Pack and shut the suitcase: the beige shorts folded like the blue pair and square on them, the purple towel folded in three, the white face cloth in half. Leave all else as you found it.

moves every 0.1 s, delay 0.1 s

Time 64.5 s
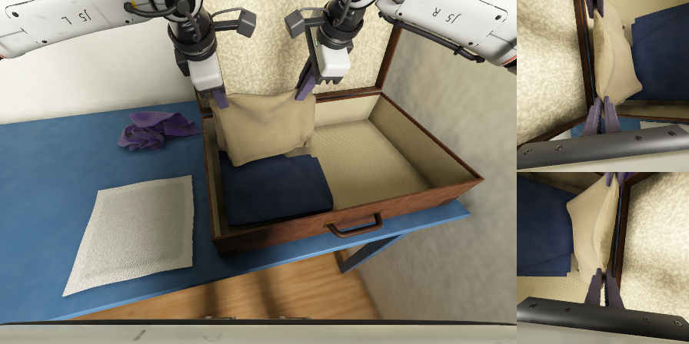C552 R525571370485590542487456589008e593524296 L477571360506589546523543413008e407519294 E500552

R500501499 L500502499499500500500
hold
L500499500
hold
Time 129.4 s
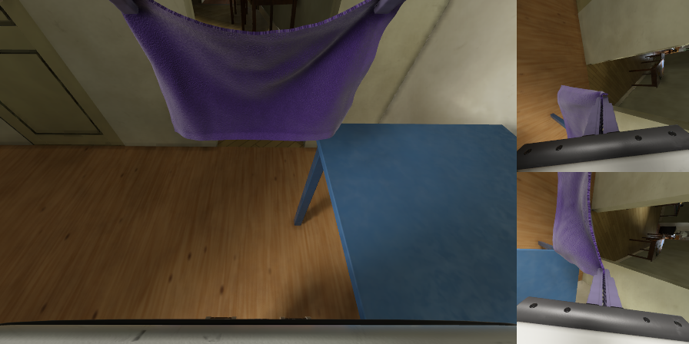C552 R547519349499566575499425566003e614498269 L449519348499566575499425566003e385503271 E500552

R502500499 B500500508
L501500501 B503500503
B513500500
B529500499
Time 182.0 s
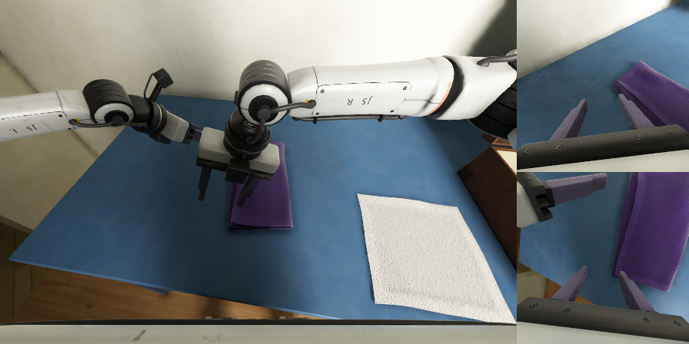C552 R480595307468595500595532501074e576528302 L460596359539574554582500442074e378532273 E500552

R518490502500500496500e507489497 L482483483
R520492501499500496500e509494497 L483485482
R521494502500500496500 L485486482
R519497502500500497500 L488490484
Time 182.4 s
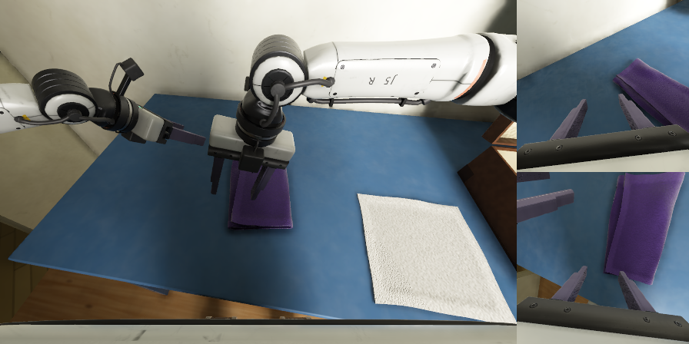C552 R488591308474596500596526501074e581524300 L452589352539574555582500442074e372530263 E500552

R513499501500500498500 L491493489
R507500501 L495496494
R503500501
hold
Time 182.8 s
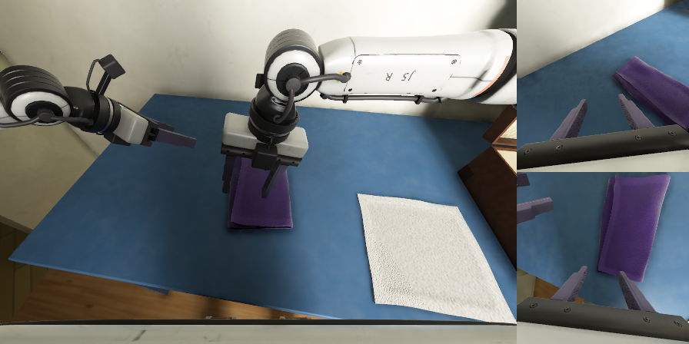C552 R492590308475597500597525501074e583524299 L449587348539574554582500442074e370530259 E500552

hold
hold
R501500499501497499500 L499500500500502501500
R503500499502492498500 L498500500500504503500
R504501499502488498500 L497499500499505505500
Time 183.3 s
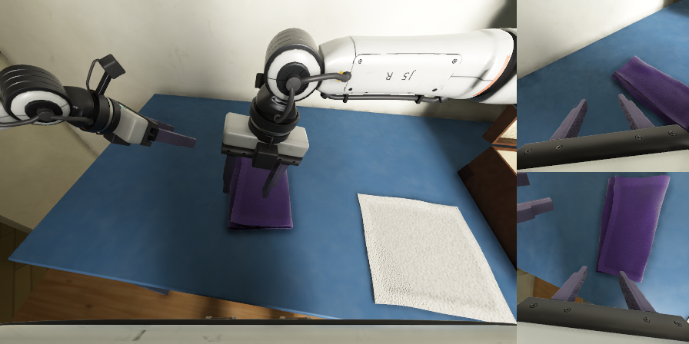C552 R492590308476597500597524505074e583523299 L449587348539575554580501440074e370530259 E500552

R505501499503485498497 L497499500499506507500
R505501499503484497500 L496499500499507507500
R505501498504484497500 L496498499499507507500
R505502498504484498500 L496497498500507507500
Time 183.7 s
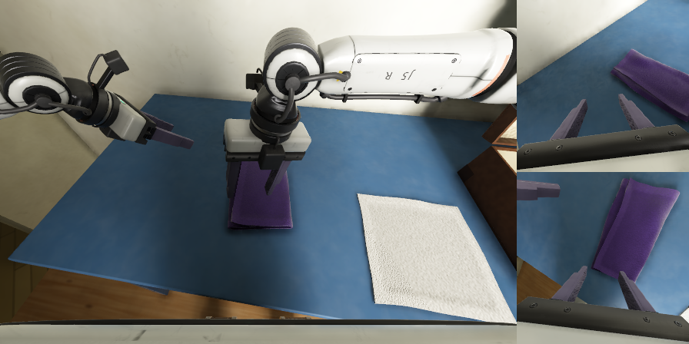C552 R494591308480598499594519528073e582523299 L447586348536580549574508433074e371528262 E500552

R505502499503485498500 L497497496500507507500
R504503500503485497500 L497497496499507507500
R504503499504484497500 L496497496499507507500
R504503499504484498500 L496496496499507507500
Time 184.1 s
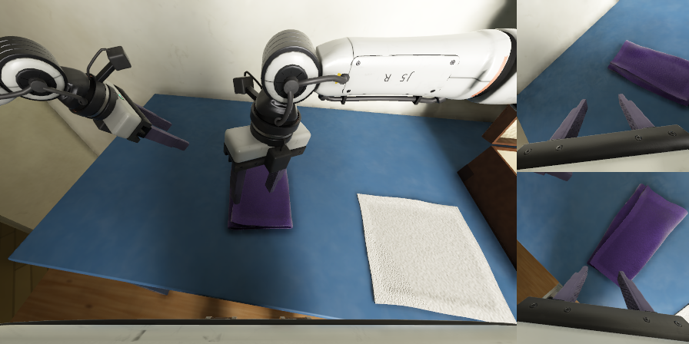C552 R496592307484599500585514551071e582524300 L446585346532584544564515425074e372527263 E500552

R504503499503484498497 L497495495499507507500
R504504499503484497500 L497495494499507507500
R503505499503485497500 L497495494499506507497
R502505500503485498500 L497494493500506507500
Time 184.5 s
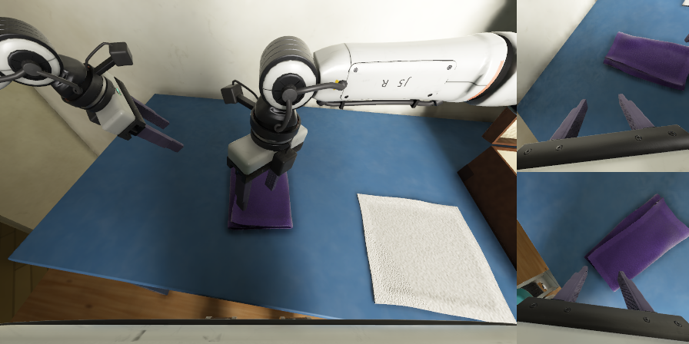C552 R498594307487599502570507571068e581524300 L444583344527587540554520418074e373525264 E500552

R502505500504484498500 L498494493500507507500
R502506499504484497500 L497494492499507507500
R502507499503485497500 L497494492499507507500
R502507499503485498500 L497494491499507507500
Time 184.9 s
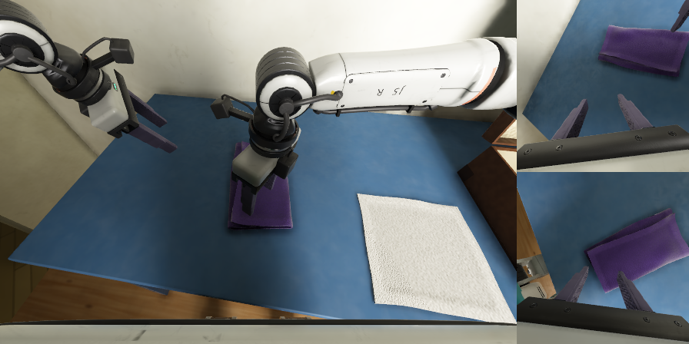C552 R499596307490599505551501586068e580525300 L443580341522590537543525413071e373522265 E500552

R502507500504484498497 L498493491499507507500e503490501
R502508500504484497500e498497500 L498493490499507507500
R501508499503484497500 L497493489499507507500
R501508500503484498500 L497493489499507507500
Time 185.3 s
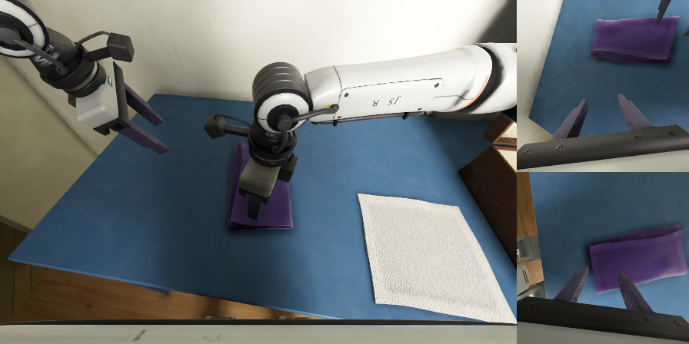C552 R500599306493599508528494596067e579524300 L442576336516593534530528409071e374518265 E500552

R501509500503485498500 L498492489499507507500
R501510500503486498500 L498492489499507508500
R500512500503487498500 L497492487499507508500
R500518500502492499500 L497491483499508508500
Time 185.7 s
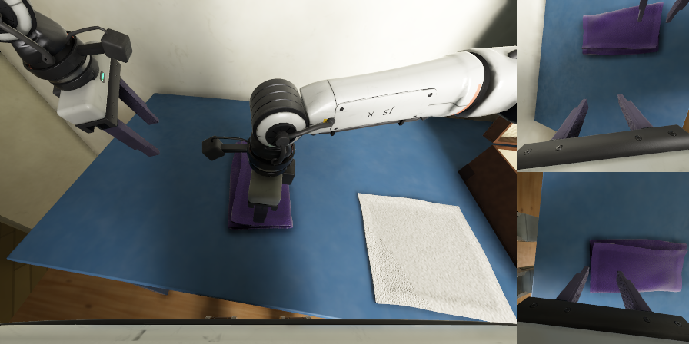C552 R500603306494599511505489599065e579526301 L441573331508595531516530406071e375516265 E500552

R500524500 L496490481499509509500
R500521501 L497492484499507508500
R500514501 L498495489499505505500
R499507500 L499498495
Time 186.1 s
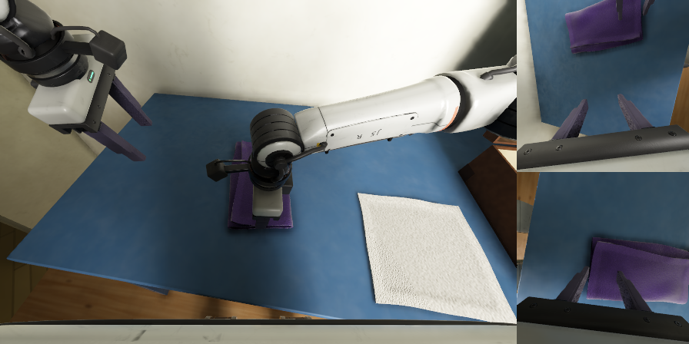C552 R500612307494599512501488599065e578530301 L440569324501595530502530405071e376513265 E500552

hold
hold
hold
R501500500
R501502500 L500500499
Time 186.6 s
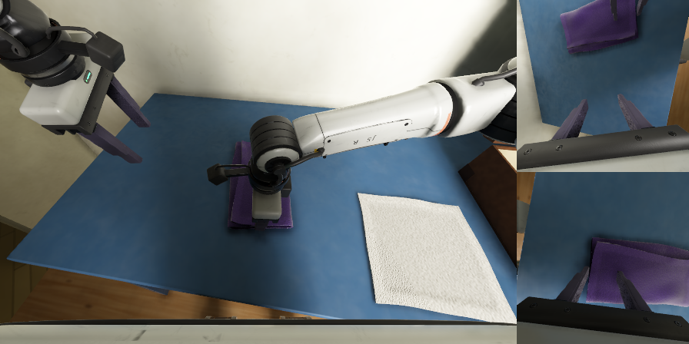C552 R500613307494599512501488599065e578531301 L439569323500596529500529404071e376513265 E500552

R500503500
R500503500
R500504500
R500504500
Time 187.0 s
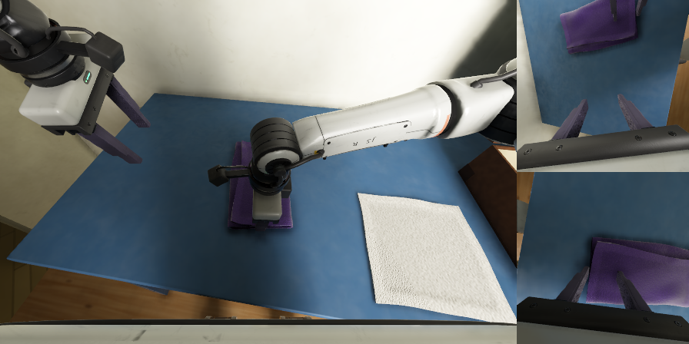C552 R500614307494599512501488599065e578532301 L439569323500596529500529404071e376513264 E500552

R500504500
R500504500
R500504500
R500504500500500500497
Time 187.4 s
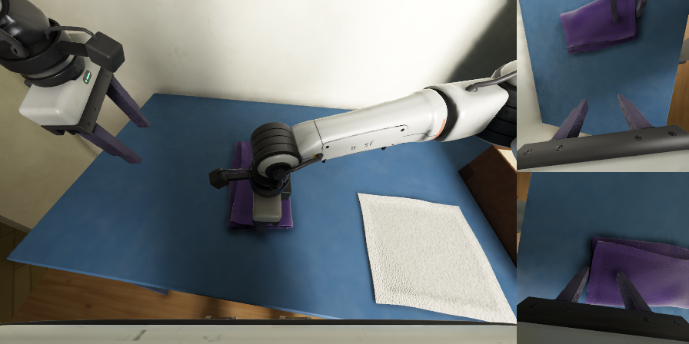C552 R500616307494599512501488599065e578533302 L439569323500596529500529404071e376513264 E500552

R500504500
R500504500
R500504500500500500496
R500504500500500500509
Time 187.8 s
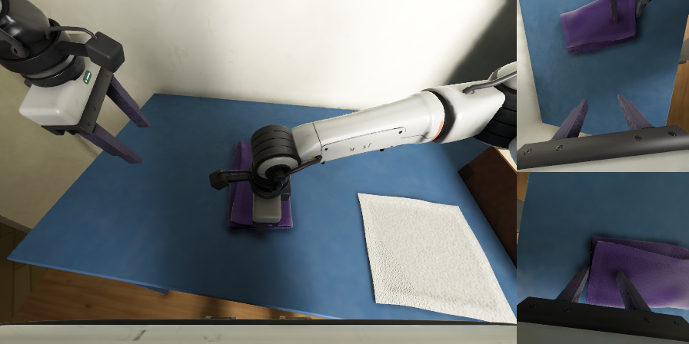C552 R500617307494599512501488599061e578533302 L439569323500596529500529404071e375513265 E500552

hold
L500500501
hold
hold
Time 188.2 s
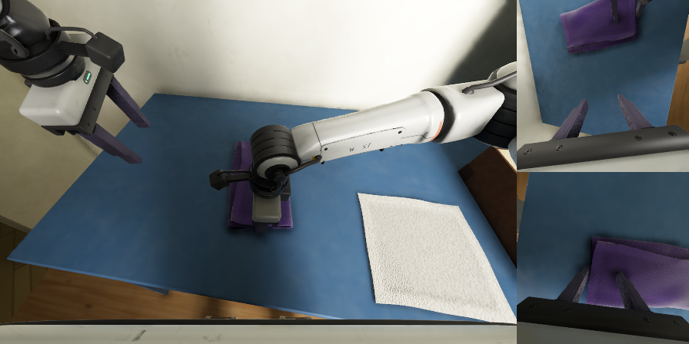C552 R500617307494599512501488599063e578533302 L439569323500596529500529404071e376513265 E500552

hold
R500504500500500500493
R500503500
R500503501500500500490
hold
R500503502500500500490
R500503501500500500490
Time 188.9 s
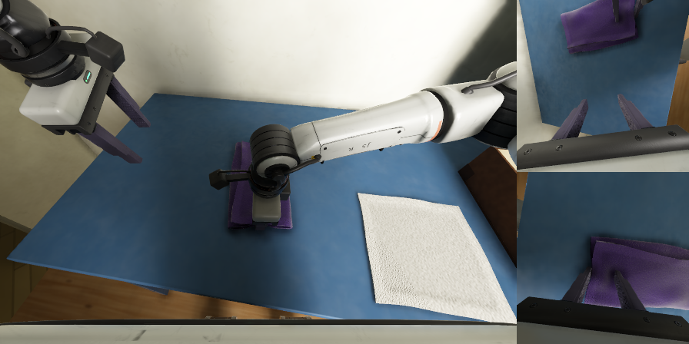C552 R500617307494599512500488599046e577533302 L439569323500596529500529404071e376513265 E500552

R500504501500500500490
R500504501
R500503501499500500490
hold
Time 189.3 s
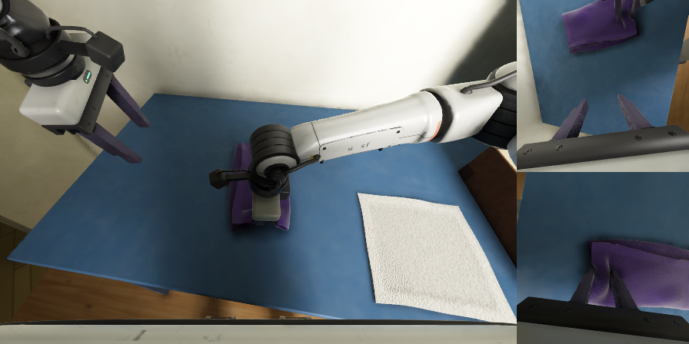C552 R500617308494599513501487599028e577533302 L439568323500596529500529404071e376513265 E500552

R501504500499500500492
hold
R501505500499500500490
R501504500499500500490
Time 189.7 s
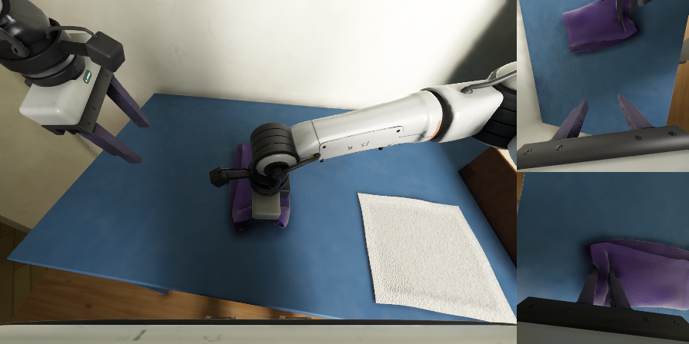C552 R500617309494599513501487599018e578533302 L439568323500596529500529404071e376513265 E500552

R501504500499500499491
R501505501
R501505501499500500492
R501505501499500500492
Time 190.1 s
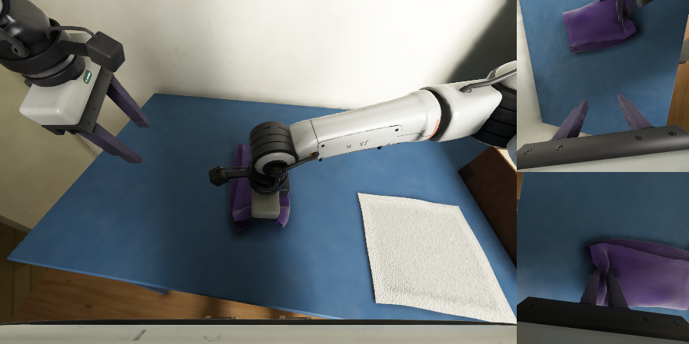C551 R500616309494599513500487599016e577533302 L439568323500596529500529404071e376513265 E500552

R501505501499500500492
hold
R501504500
R502504500
hold
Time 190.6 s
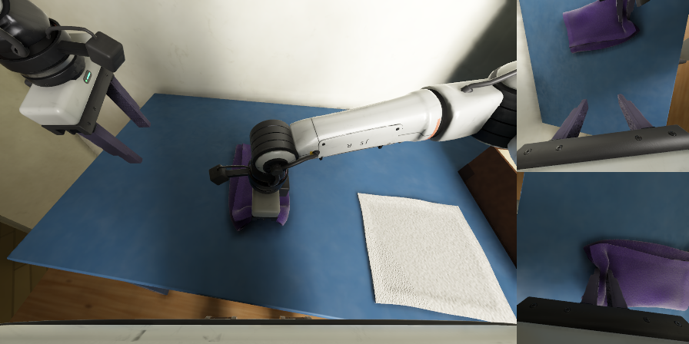C552 R500616309493599513500487599014e578533302 L439569323500596529500529404071e376513265 E500552

hold
R502498503
R502489508500501499500
R502480513501501499500
R501473516
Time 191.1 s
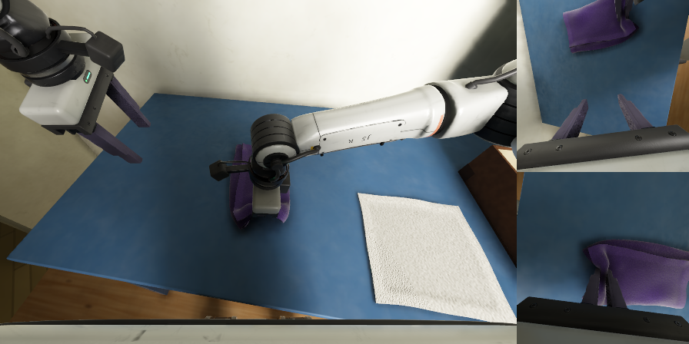C552 R500613311494599513501487599013e578530301 L439568323500596529500529404071e376513264 E500552

R501471517502500500500
R502471518503500500500
R501472519504500500500
R500472521505501500500
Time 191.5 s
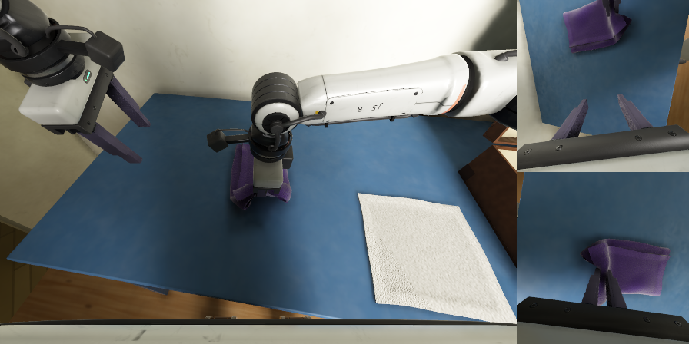C552 R501600319494599516501484599013e579524300 L439568323500596529500529404071e376513264 E500552

R501472522506501500500
R501472522506500500500
R502473521506500500500e499483497
R502473521506501500500
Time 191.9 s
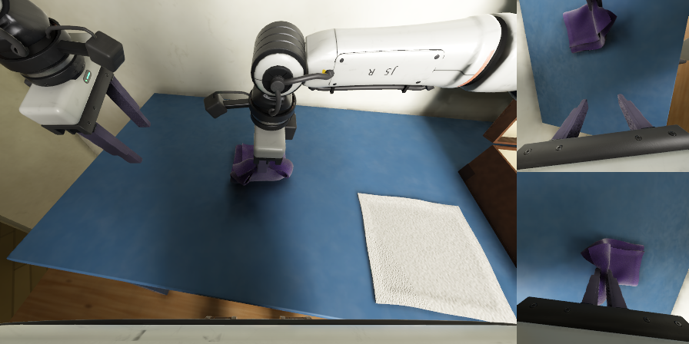C552 R501588329494597524501476597013e579517299 L439569323500596529500529404071e376513265 E500552

R503471520505501500500
R504471518504500500500
R507472518504500499500
R508472517504500500500
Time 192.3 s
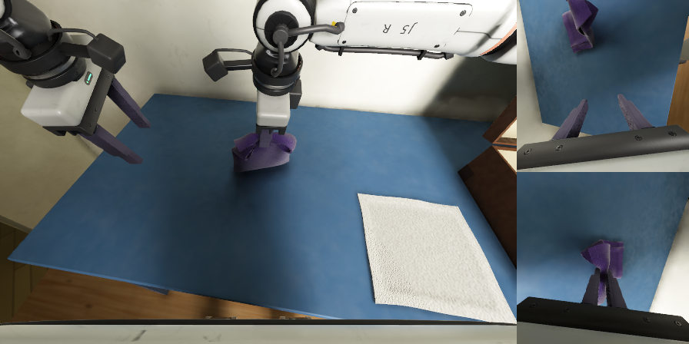C552 R503575337494595530502470595013e579512298 L439569323500596529500529404071e376513264 E500552

R509471516504501500500
R512471515503501500500
R512471513503500500500
R513471511504500500500
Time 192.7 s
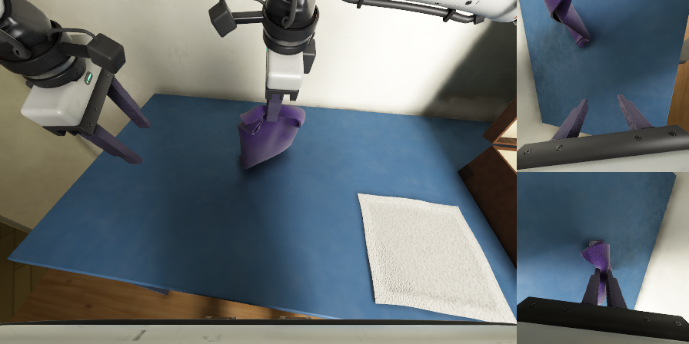C552 R507562344494594535502465594013e582507295 L439569323500596529500529404071e376513264 E500552

R513470507504500500500
R514470503503500499500
R515471499502499499500
R516472497502498499500
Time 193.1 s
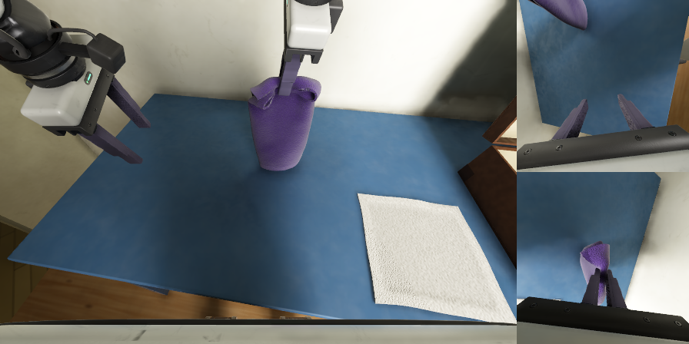C552 R513549347495592539502461592013e586503292 L439569323500596529500529404071e376513264 E500552

R518472495502498499500
R520473494502498499500
R521475493501497499500
R522476491501497499500
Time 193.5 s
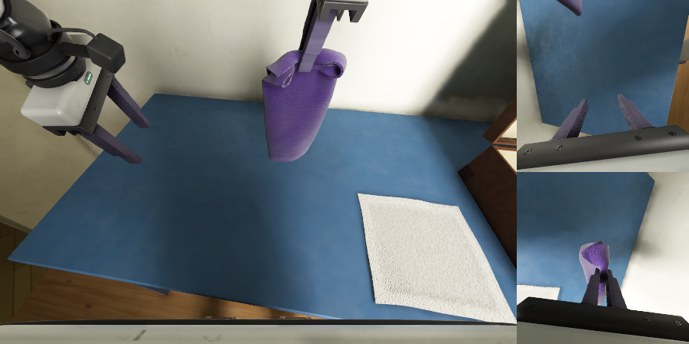C552 R522537345494591541498459591013e592499287 L439569323500596529500529404071e376513264 E500552

R522478490501498499500
R522479489501498499500
R521481488501498499500e516494486
R519483488e514494486
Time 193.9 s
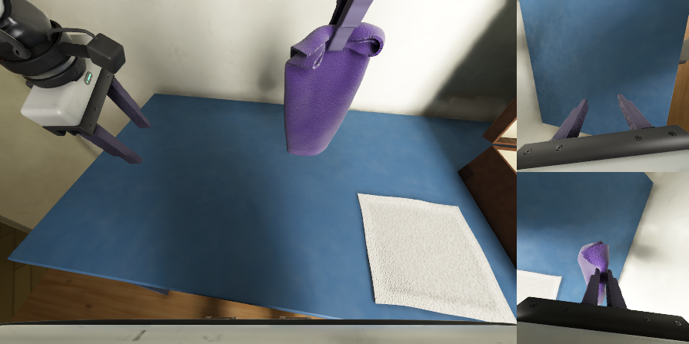C552 R532527340493590542494458590013e599497282 L439569323500596529500529404071e376513264 E500552

R514488490501499499500
R509493493
R504497497
hold
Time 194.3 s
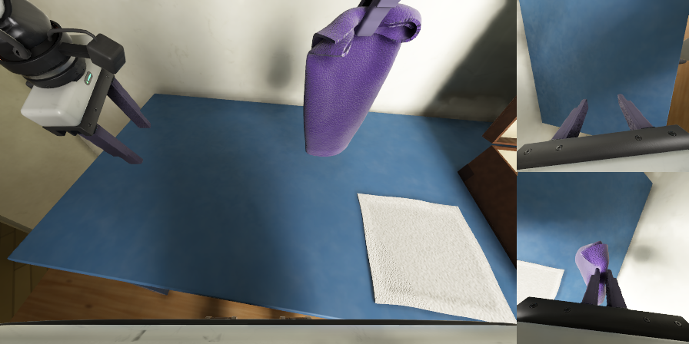C552 R537523336493590543493457590013e602496279 L439569323500596529500529404071e376513264 E500552

hold
R500500500
hold
hold
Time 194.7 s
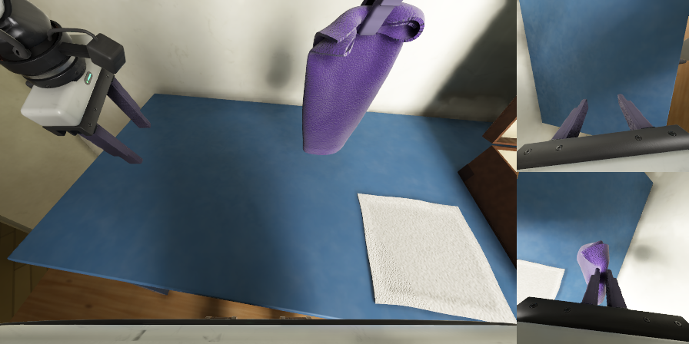C552 R537523336494590543493457590013e602496279 L439569323500596529500529404071e376513264 E500552

hold
R500500500500499500500
hold
hold
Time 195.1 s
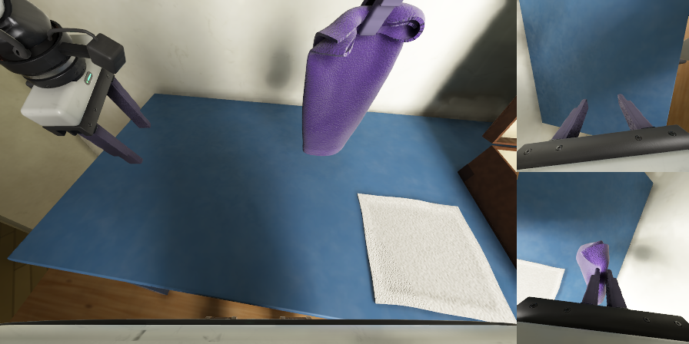C552 R537523336493590543492457590013e602496279 L439569323500596529500529404071e376513264 E500552

hold
hold
hold
hold
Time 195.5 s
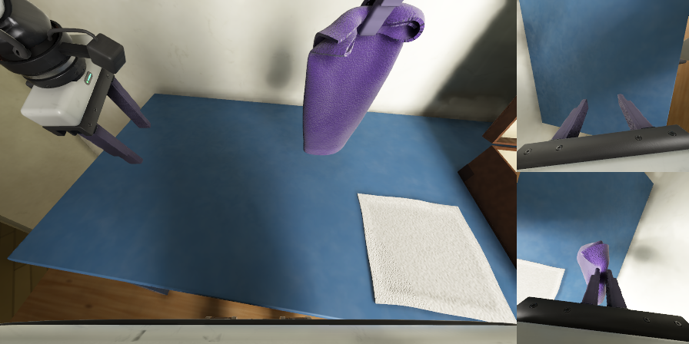C552 R537523336493590542492457590013e602496279 L439569323500596529500529404071e376513264 E500552

R500499500
hold
hold
hold
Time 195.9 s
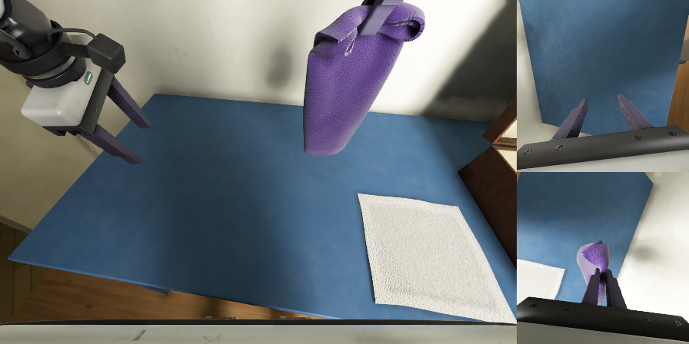C552 R537523336493590542492457590013e602496279 L439569323500596529500529404071e376513264 E500552

hold
hold
hold
hold
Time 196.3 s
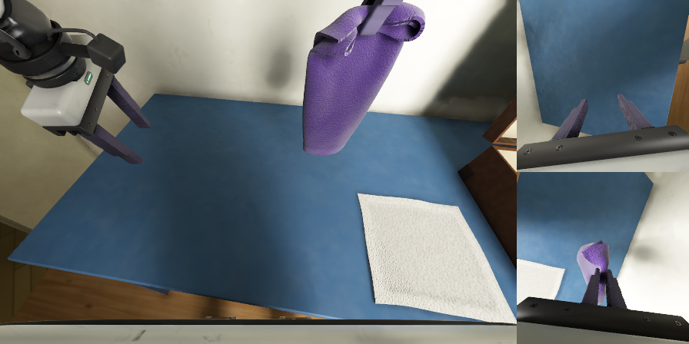C552 R537522336493590542492457590013e602496279 L439569323500596529500529404071e376513264 E500552

hold
hold
hold
hold
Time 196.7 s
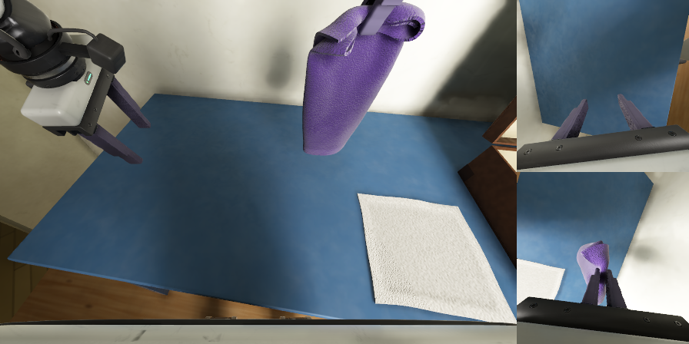C552 R537522336493590542492457590013e602496279 L439569323500596529500529404071e376513264 E500552

hold
hold
B500500499
B500500495
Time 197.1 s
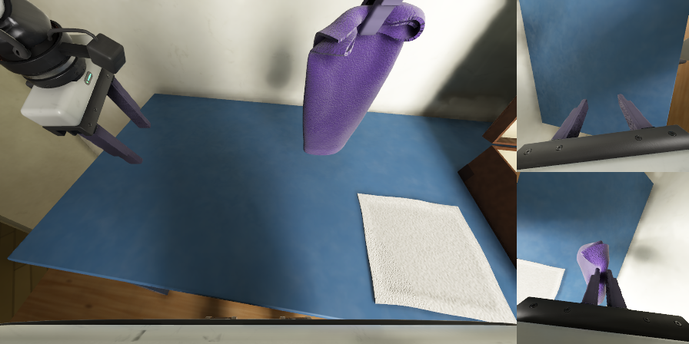C552 R537522336493590542492457590013e602496279 L439569323500596529500529404071e376513265 E500552

R500500500 B499500488
B499500482
B499500476
R501500500 B498500471
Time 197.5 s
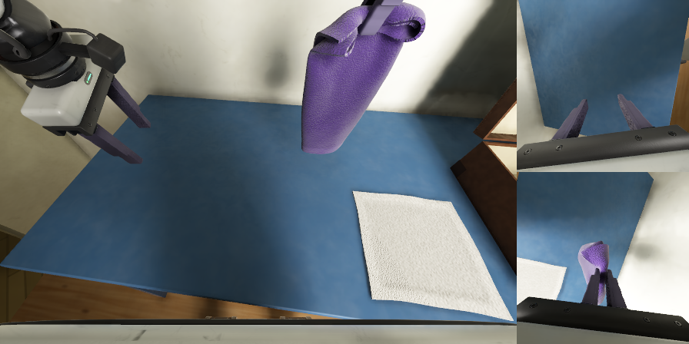C552 R537523336493590543492457590013e603496278 L439569323500596529500529404071e376513266 E500552

L501500500 B498500465
B497500459
B497500454
B497500449
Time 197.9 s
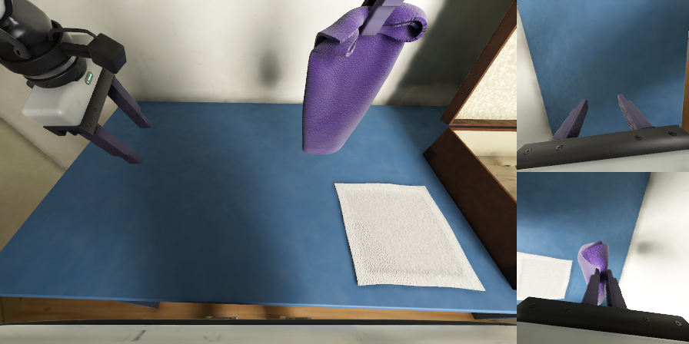C552 R538523336493590543492457590013e604496276 L440569323500596529500529404071e377513267 E500552

R500499500500501500500 B497500445
R501500500 B497500441
B496501436
L501500501 B496501432
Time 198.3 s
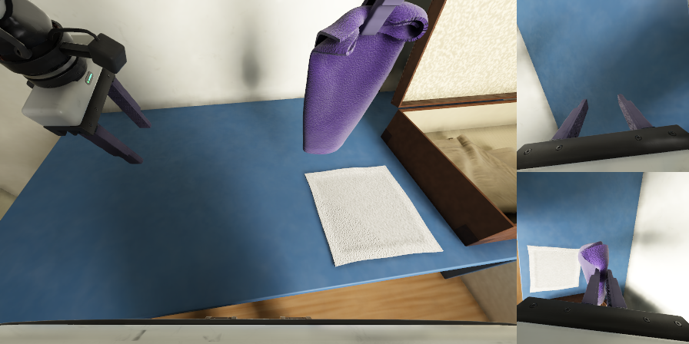C552 R538523336493590543492457590013e604496275 L440569323500596529500529404071e377513268 E500552

R500499499 B496500429
B496500426
B495500424
B495500422
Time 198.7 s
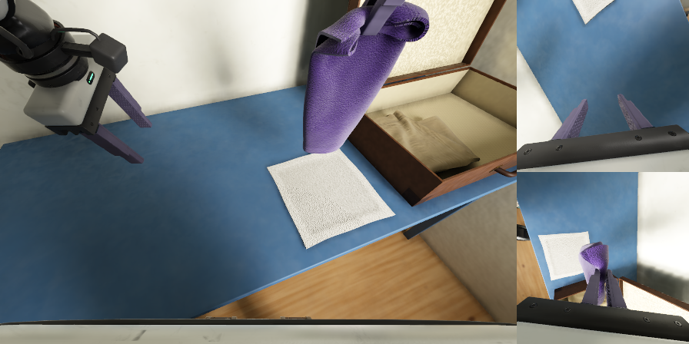C552 R538523336493590542492457590013e605496275 L440569324500596529500529404071e377513268 E500552

B495500420
R500500500500501500500 B495501418
B495501417
B495500417
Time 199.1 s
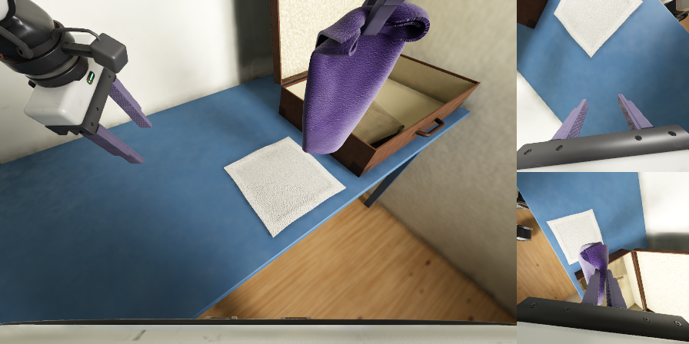C552 R538523336493590543493457590013e605496275 L440569324500596529500529404071e378513269 E500552

B495500417
R501500500 B496501418
B496501419
B495500420
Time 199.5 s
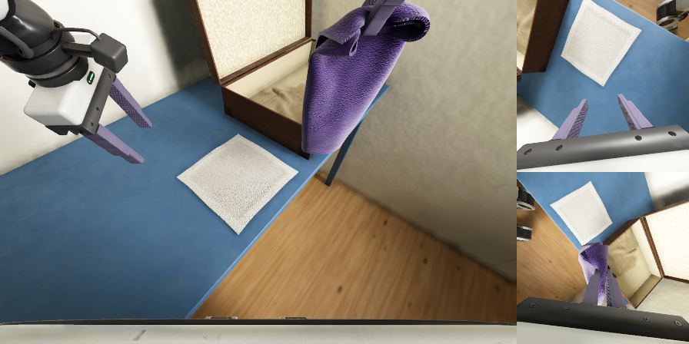C552 R538523336493590543493457590013e605496275 L440569324500596529500529404071e378513269 E500552

B495500422
B495500424
B496500426
B496500430
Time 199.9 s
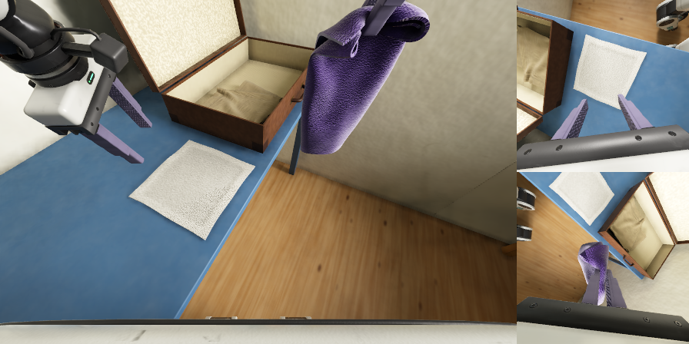C552 R538523336493590543493457590013e605496275 L440569324500596529500529404071e377513268 E500552

B496501433
B496501437
R499499500 B497500441
B497500446
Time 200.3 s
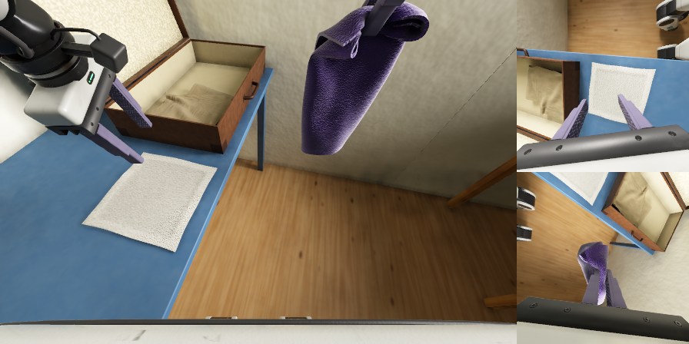C552 R538523336493590543493457590013e604496276 L440569324500596529500529404071e377513268 E500552

L500500500 B497500450
L499500499 B497500455
B498500460
B498500466
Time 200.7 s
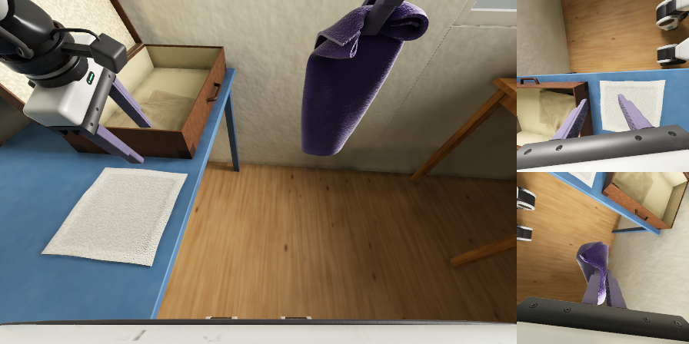C552 R538522336493590543493457590013e603496277 L440569323500596529500529404071e376513267 E500552

R499500500 B498500472
R499500500 B499500478
B499500483
R499500501500500500500 L499500500 B499500489
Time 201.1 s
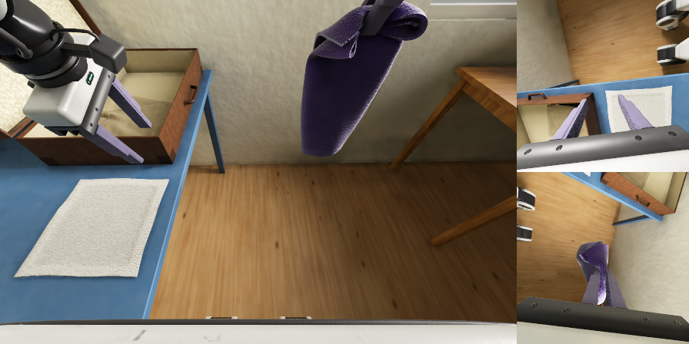C552 R538522336494590543493457590013e603496278 L440569323500596529500529404071e376513266 E500552

hold
B503500499
B510500500
B518500500
